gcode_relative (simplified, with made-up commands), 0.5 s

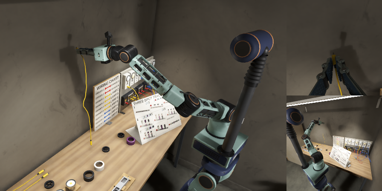R 631 530 661, 96 22 -19, 22 -97 0, 11. Base. Camera -310 1153 1036, 56 -68 -48, -73 -67 10

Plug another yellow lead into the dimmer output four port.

G91 G1 X0.0 Y0.0 Z0.0 A0.0 B0.0 C0.0 S0.0
M100 (base) 38.9 9.1 0.0
